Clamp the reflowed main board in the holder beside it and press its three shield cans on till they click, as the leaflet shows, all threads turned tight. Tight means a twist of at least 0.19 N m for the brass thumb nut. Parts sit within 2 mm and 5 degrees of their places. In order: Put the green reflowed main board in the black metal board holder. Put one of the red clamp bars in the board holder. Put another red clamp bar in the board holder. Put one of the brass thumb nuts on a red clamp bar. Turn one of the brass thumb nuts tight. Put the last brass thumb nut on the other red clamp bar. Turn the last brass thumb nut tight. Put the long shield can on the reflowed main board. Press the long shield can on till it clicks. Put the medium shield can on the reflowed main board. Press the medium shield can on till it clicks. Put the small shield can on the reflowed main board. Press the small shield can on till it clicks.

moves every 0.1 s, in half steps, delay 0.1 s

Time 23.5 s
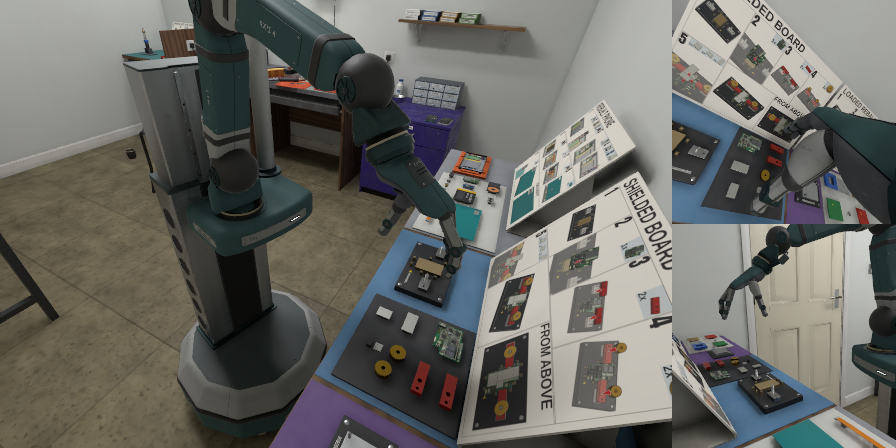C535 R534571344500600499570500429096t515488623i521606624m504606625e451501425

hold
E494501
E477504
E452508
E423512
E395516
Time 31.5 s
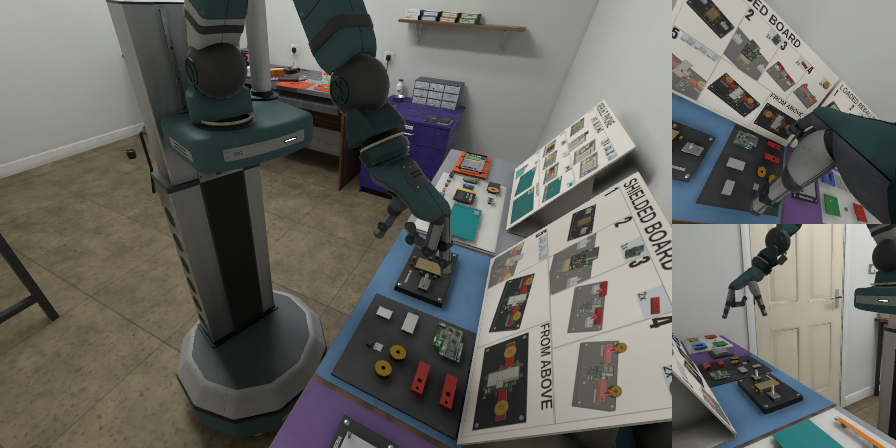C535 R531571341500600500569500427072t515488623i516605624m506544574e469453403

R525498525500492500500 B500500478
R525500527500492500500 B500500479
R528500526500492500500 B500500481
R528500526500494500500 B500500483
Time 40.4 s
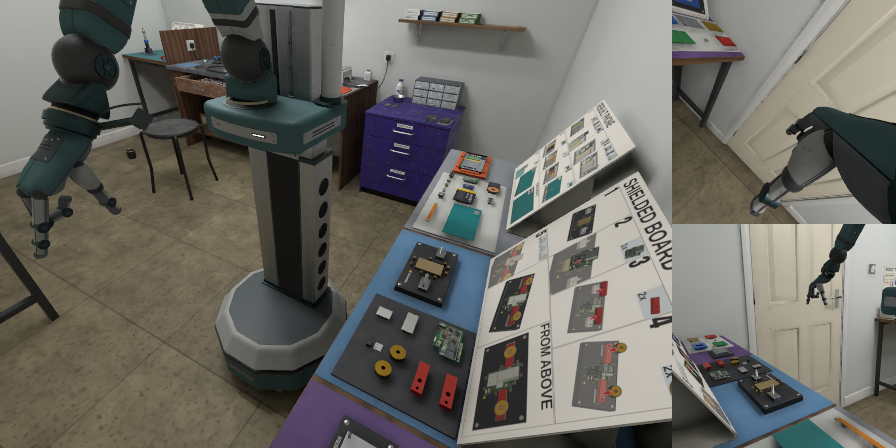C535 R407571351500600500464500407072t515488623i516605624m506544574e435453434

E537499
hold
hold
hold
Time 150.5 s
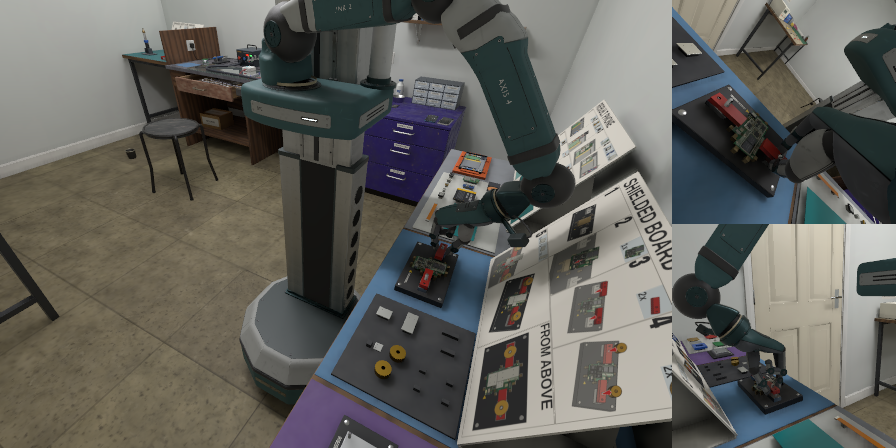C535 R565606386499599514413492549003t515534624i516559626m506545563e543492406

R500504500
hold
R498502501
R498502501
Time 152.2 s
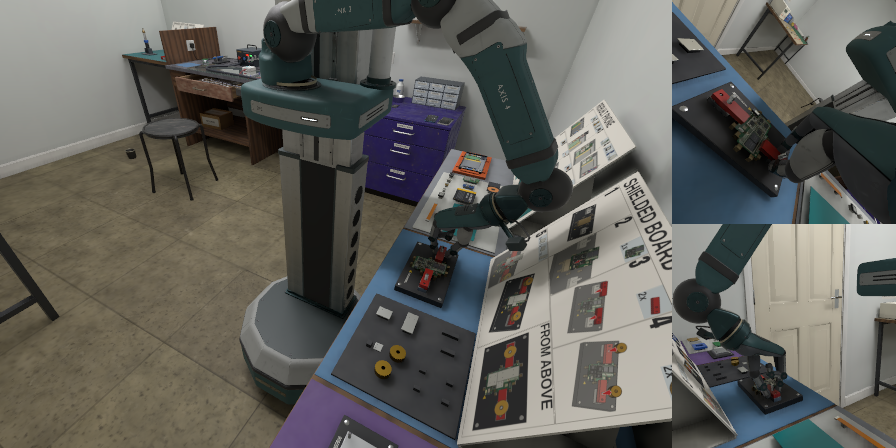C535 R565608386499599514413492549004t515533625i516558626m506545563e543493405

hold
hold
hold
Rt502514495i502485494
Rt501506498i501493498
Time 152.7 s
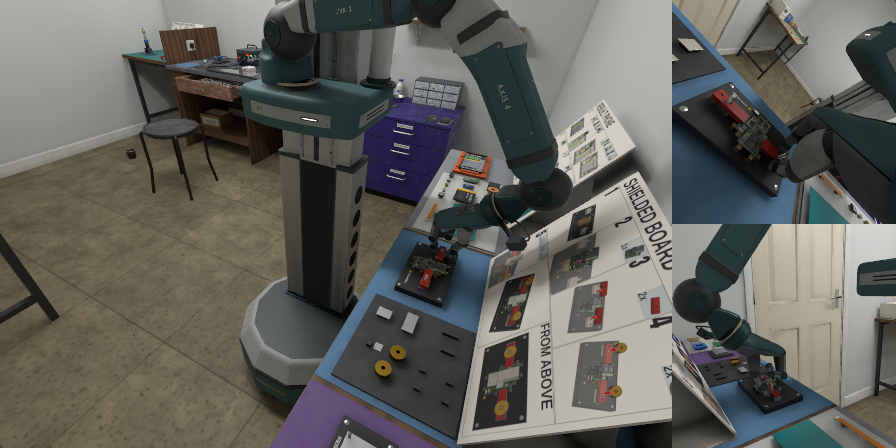C535 R565608386499599514413492549004t515533625i516558626m506545563e543493405

Rt500499500i500501500
Rt500497500i500503500
Rt500496500i499504500
Rt500491500i499509500m500500502
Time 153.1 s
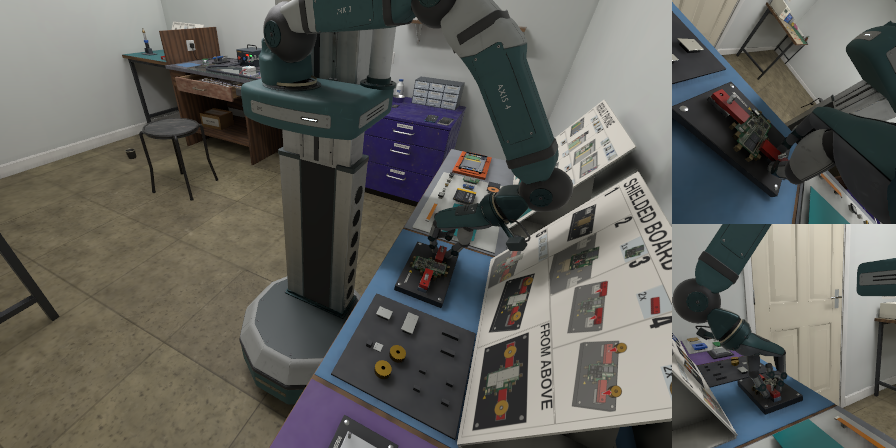C535 R565608386499599514413492549008t515530624i516561626m506545563e543493405

Rt500494500m500498507
Rt500497500i500505500m500499504
Rm500499506
Rm500501504
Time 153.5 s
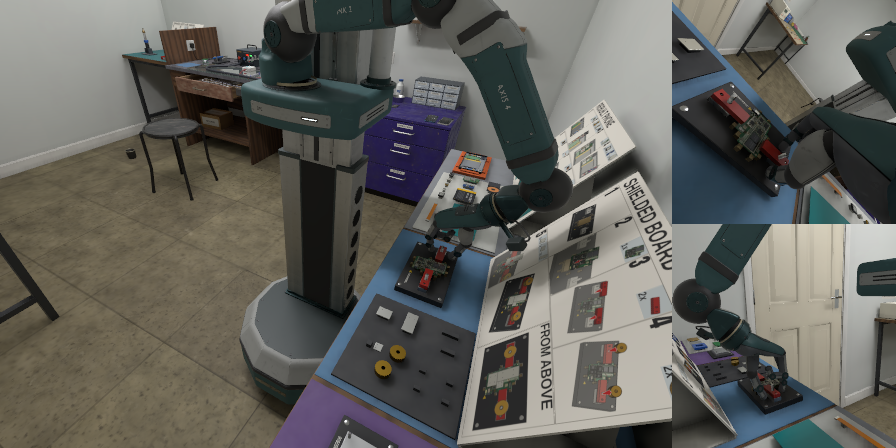C535 R565608386499599514413492549017t515525624i515569626m506544568e543493405

hold
Rm500500502
Rm500500502
hold
Rm500500502
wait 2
R500492500t500496500i500503500
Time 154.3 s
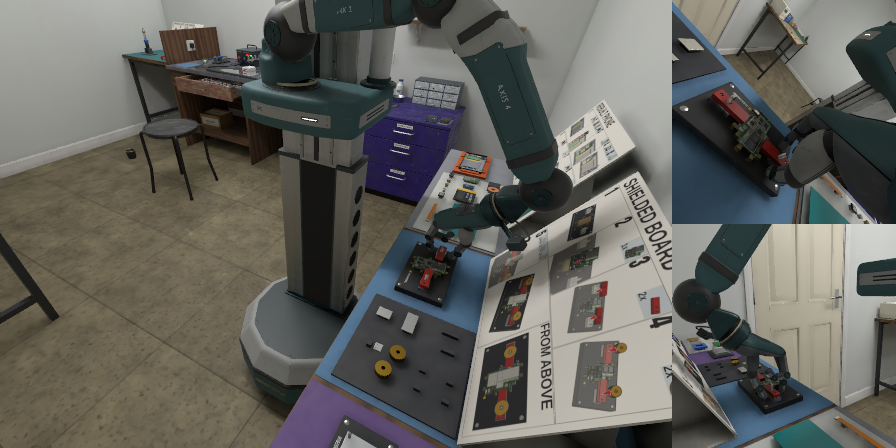C535 R565608386499599514413492549017t515525624i515569626m507544574e543493405

R500484500
R500476500
R498472501
R497468500
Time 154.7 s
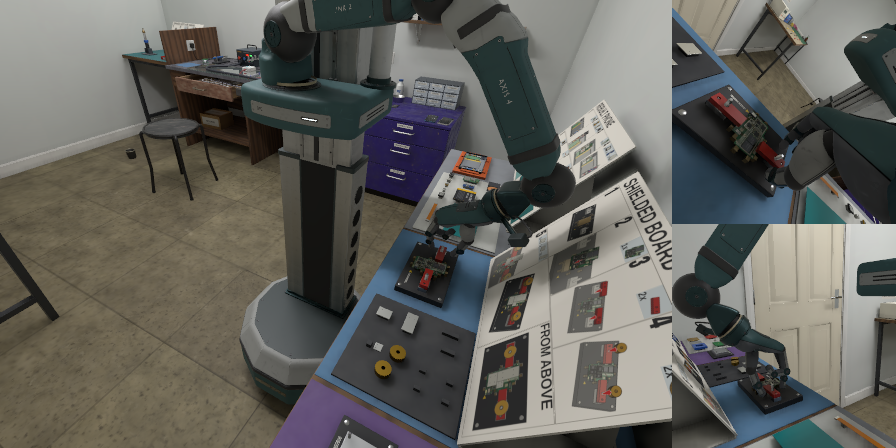C535 R565604386499599514413492549022t515521624i515572626m507544574e543490406

R494470499500502500500
R493474498
R493482498
R494486499501502502500
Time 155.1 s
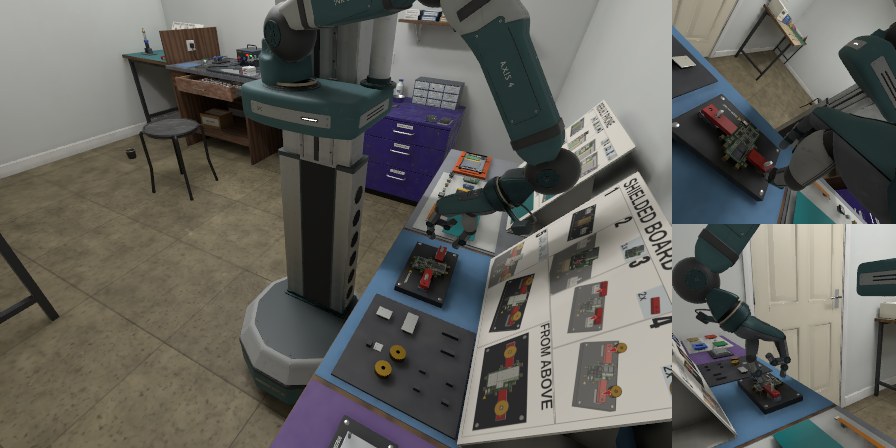C535 R564598386500599514414493550022t515521624i515572626m507544574e541485406

R494490499
hold
hold
hold
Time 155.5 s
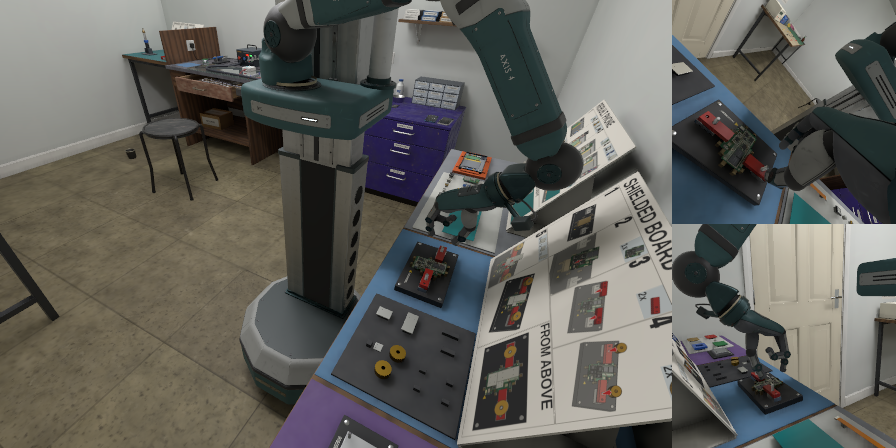C535 R563597386499599514414492551022t515521624i515572626m507544574e540484406

R498500497501496494500
R494498492503492488500
R491496485504490482500
R487496483505488481500
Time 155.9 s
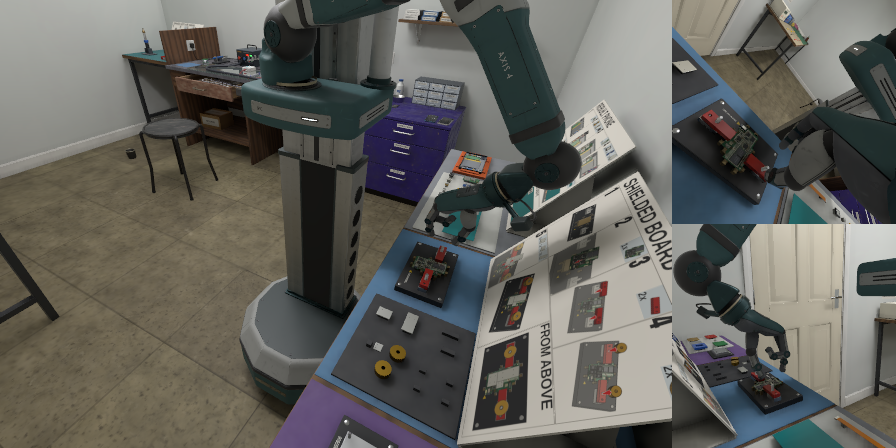C535 R562597385504599516412496547022t515521624i515572626m507544574e538482406

R487496480504486479500
R488498481504486479500
R488498481503486480500
R488498481503484480500
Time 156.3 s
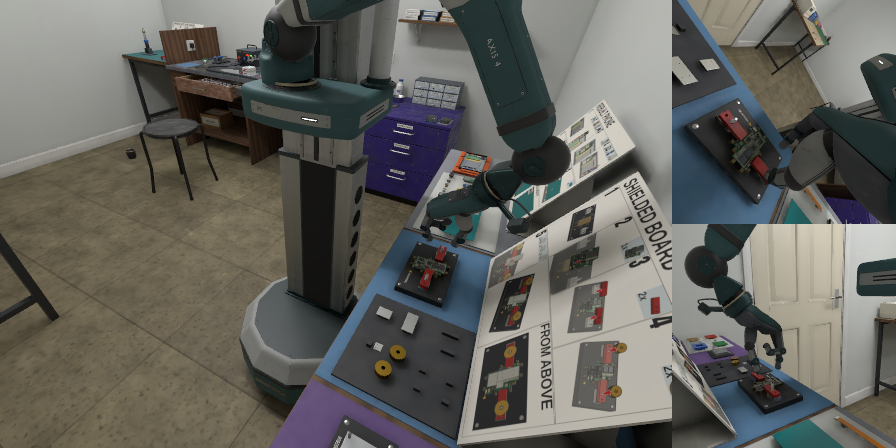C535 R560596380517597520408508538022t515521624i515572626m507544574e534477404

R488498481501484479500
R488498481500484480500
R488498481498484481500
R488498481498484481500
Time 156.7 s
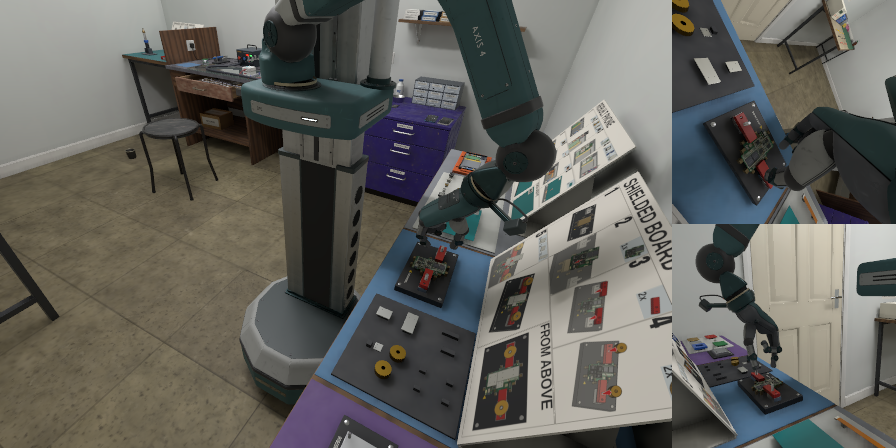C535 R558596376529593523406522527022t515521624i515572626m507544574e529473402

R488498484499482483500
R489498483499482483500
R489500483497482482500
R488500481497482482500
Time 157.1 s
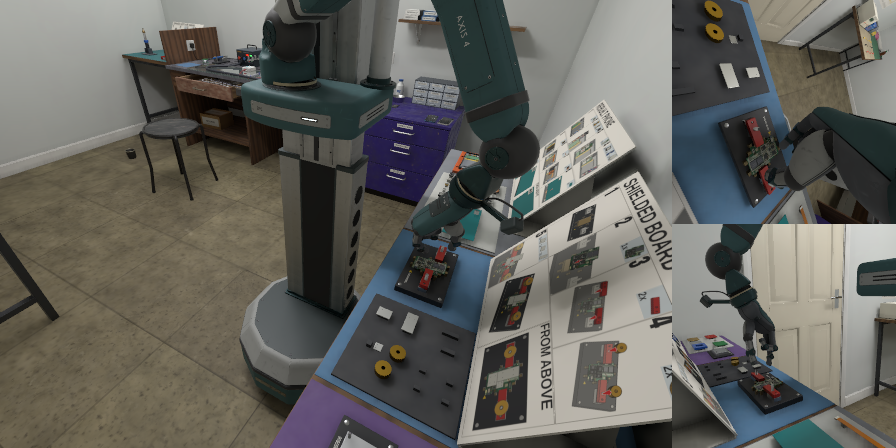C535 R555595372537589527407534515022t515521624i515572626m507544574e525469401

R488498481495482484500
R489500483496482485500
R491500482495480486500
R491500482493480485500
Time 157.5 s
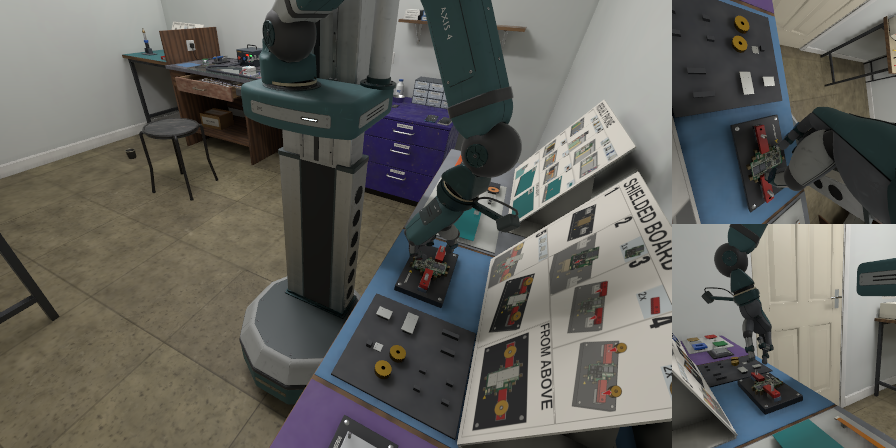C535 R553595368543585530411545501022t515521624i515572626m507544574e521467400

R489500483493480485500
R489500483493480488500
R491500482493480488500
R490500480493480488500
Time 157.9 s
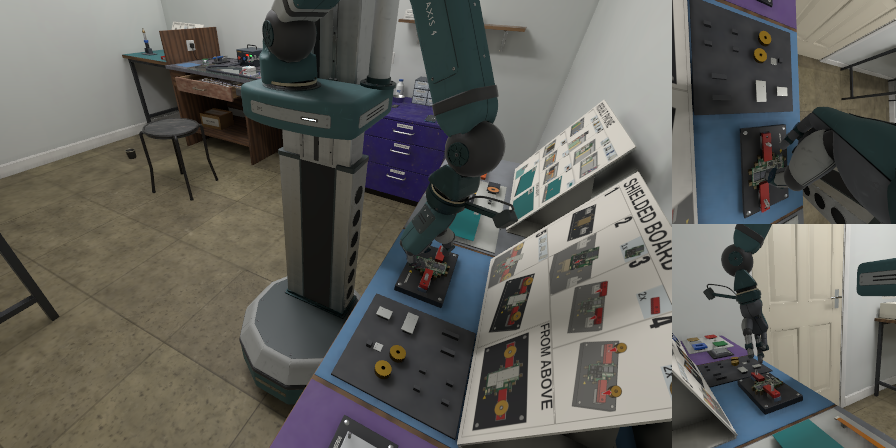C535 R551595365547582532416553487022t515521624i515572626m507544574e519466399

R490500480491478489500
R488500481491478489500
R489500483490478490500
R492500483490478490500
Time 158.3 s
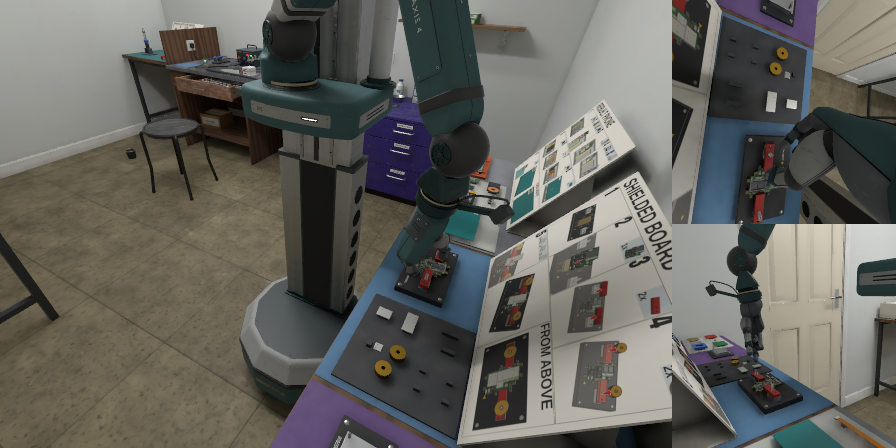C535 R549595361548580535424558471022t515521624i515572626m507544574e516465398

R489500483490478490500
R488502481488478491500
R490502480489478493500
R491502482489478493500
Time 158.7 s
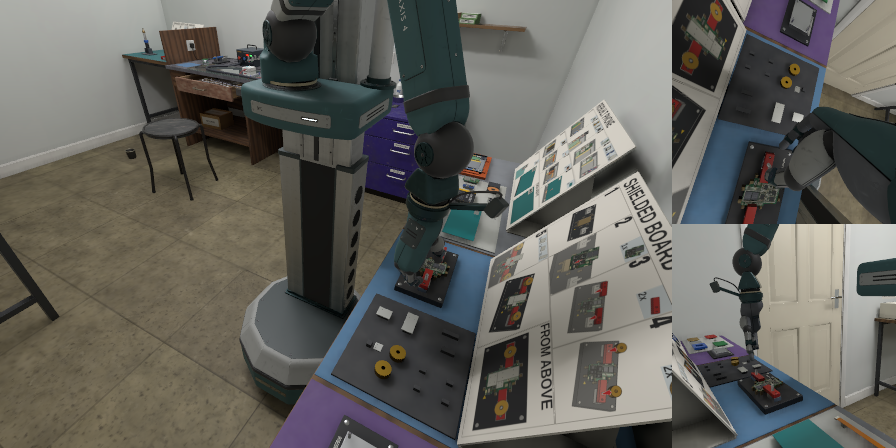C535 R547595357548580537434560455022t515521624i515572626m507544574e513464397

R491500482488478494500
R491500482488478494500
R491500482486478495500
R491502482486476495500
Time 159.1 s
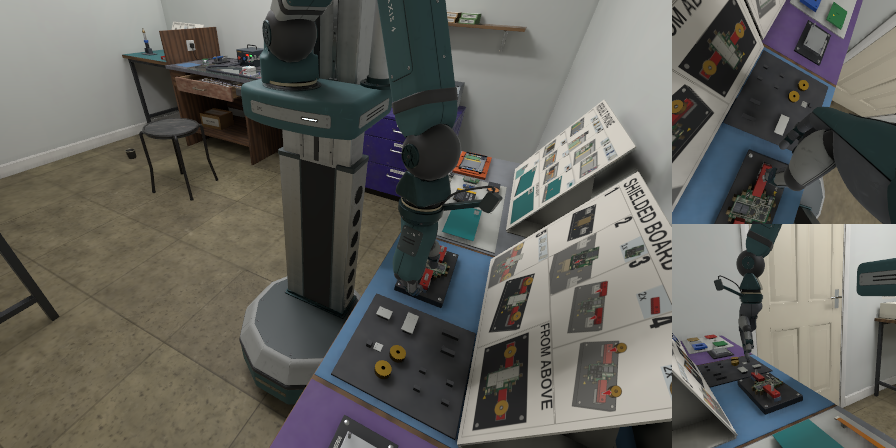C535 R544596353544581538447558438022t515521624i515572626m507544574e510463396

R490502480486476495500
R489502483486476498500
R489502483486478498500
R491502482486478498500
